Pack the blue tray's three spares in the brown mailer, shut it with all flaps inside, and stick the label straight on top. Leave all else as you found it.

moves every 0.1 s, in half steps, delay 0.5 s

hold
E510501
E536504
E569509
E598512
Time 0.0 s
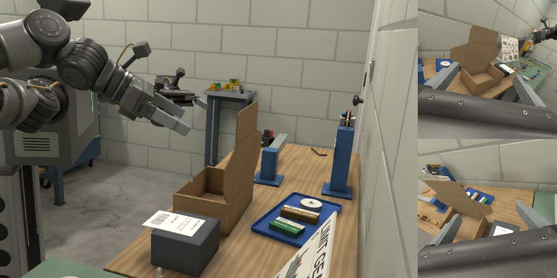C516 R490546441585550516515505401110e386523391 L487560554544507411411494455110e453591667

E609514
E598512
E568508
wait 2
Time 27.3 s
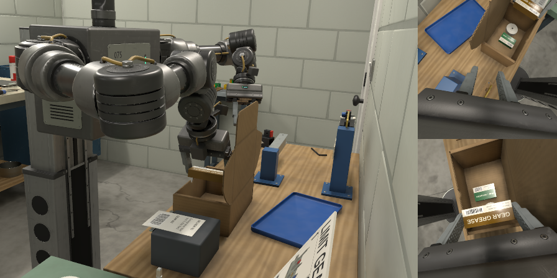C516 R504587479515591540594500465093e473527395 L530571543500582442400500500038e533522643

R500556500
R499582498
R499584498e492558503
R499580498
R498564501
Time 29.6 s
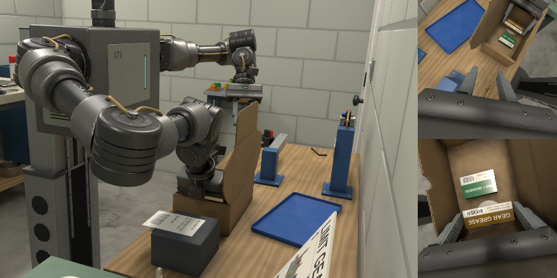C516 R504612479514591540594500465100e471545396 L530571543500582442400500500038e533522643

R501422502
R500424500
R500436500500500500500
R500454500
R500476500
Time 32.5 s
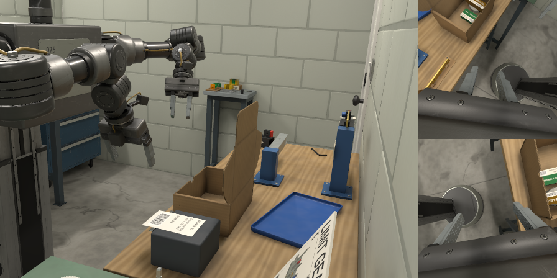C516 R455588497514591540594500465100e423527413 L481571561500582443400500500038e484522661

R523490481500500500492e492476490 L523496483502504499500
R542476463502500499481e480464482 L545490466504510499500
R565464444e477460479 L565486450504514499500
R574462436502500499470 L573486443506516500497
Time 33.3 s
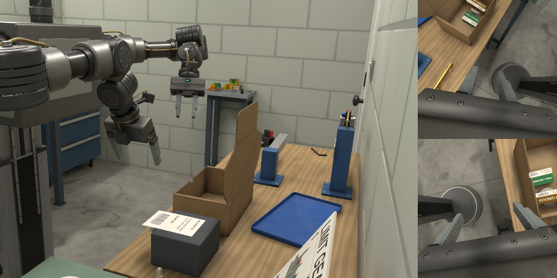C516 R461583491515590540594500465086e421522411 L487569556497583444400500506038e488521655

R579456430501500497500e514448520 L582482440506516498500
R579458432501500497489 L582486440506516498500
R580458434e528454534 L583488441506516498497e511452391
R583462435502500499495e537448548 L584490445506514498500e501442387
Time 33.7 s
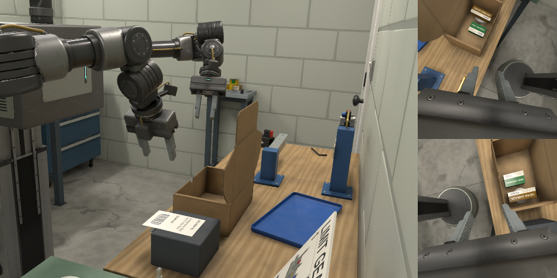C516 R477575478515590542594501465060e419516410 L503567544491585448402500517035e495517639

R587472440e552454566 L586494451505510496500e494448381
R589488448 L584500456503508497500
R582500461 L575506466
R565508474 L561510475
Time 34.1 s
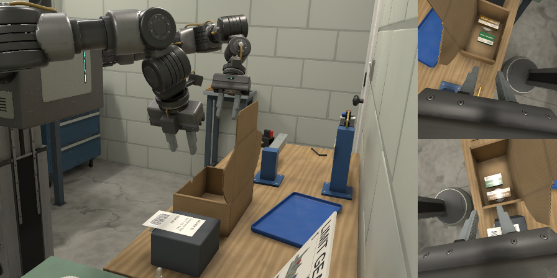C516 R493567464515589544594501466038e423506415 L519564532485587453404499529035e499508619

R537508486499500498500 L536508489
L513502495
hold
hold
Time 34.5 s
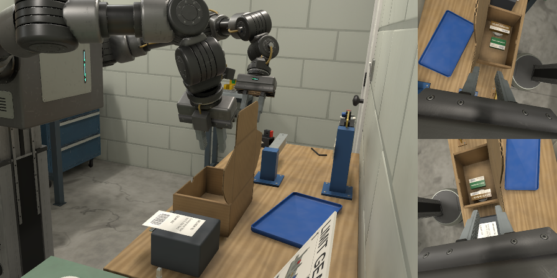C516 R509563454515588544594501466033e435500431 L535563523483588456406499535032e497500594

R501500502
R504516505496502501492 L501516497504500499492
R505540513491500503500 L497542491509500497500
R504558518487500505486 L492558484513500495490
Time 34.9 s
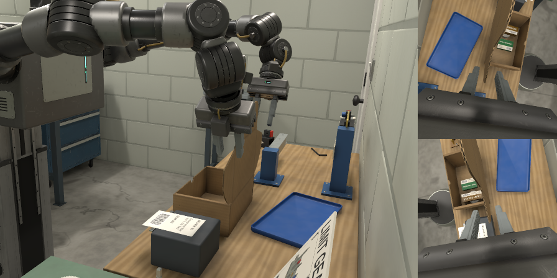C516 R514564452516588544594500466033e440500437 L540564522483588456406499535032e496501586

R506560517487500505500 L493558481515500494500
R504542511489500504500 L496544489511500496500
R500522506 L498522494
hold
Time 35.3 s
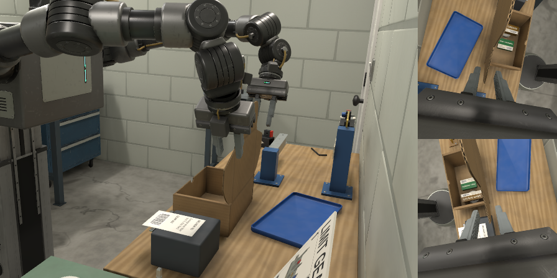C516 R514567453515590542594500466032e441502438 L540567521484589458406500534024e496502585

hold
R500498500500500500481 L498498501500500500481
L500500500
hold
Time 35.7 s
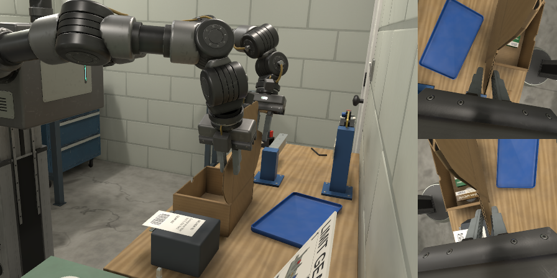C516 R515576455512593535594500466019e443505441 L539576519487593465406499534018e496506580

R500500500
hold
hold
L500500500
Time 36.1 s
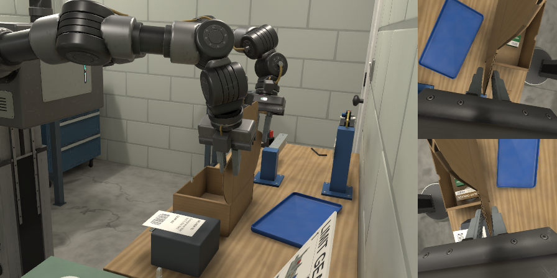C516 R515576455512593535594500466019e443505441 L538576519487593465406500534010e496506580

hold
hold
hold
R496502501500512500500 L496502501499488498500
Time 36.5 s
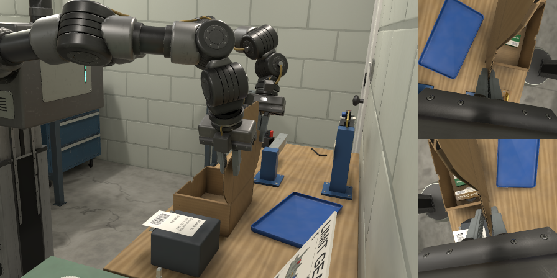C516 R515576455512593535594500466003e443505441 L538576519487593465406499534002e496506580

R493502503499524498500 L493502503499478498500
R489502506499534496500 L488502502499468498500
R488502507500536496500 L488502502497464499500
R488502509500538496500 L485502501497460497500
R488502509502540495500 L485502501497460497500
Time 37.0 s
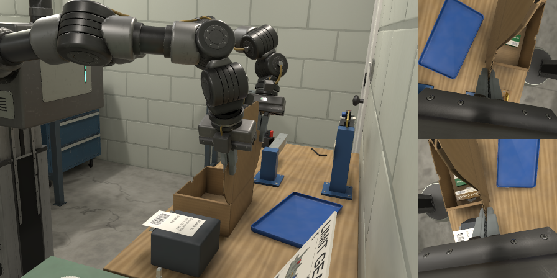C516 R515576455513593535593501464002e443505440 L538576519488593465405500532002e496506582

R489504511502540495500 L484502502494460496500
R489504511502540493500 L485502499494460496500
R489504511502540493500 L485502499494460496500
R487504511504540492500 L484502497494460496500
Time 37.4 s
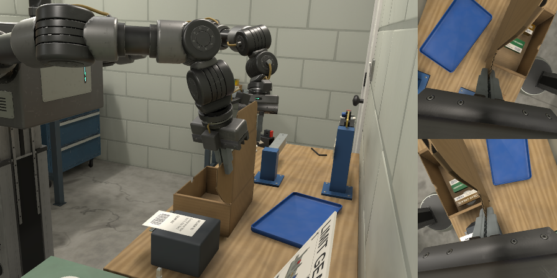C516 R513576457523593529582497443002e436508428 L536576519499593463400502509002e499508594

R488504513504540492500 L482502498494460496500
R488504513503538490500 L482504498492460496500
R490504512503538490500 L484504497492462496500
R490504514503538490500 L483504496492462495500
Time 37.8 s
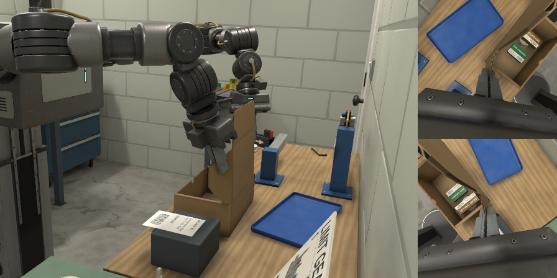C516 R511577458534592521563494423002e430511421 L533577520513591462402506482002e500511602

R490504514503538490500 L483504496492462495500
R490504514505538490500 L483504496492462495500
R490504514505538490500 L485504495492462495500e498494477
R493506515505538490500e514496516 L485504493490462495500e496482472
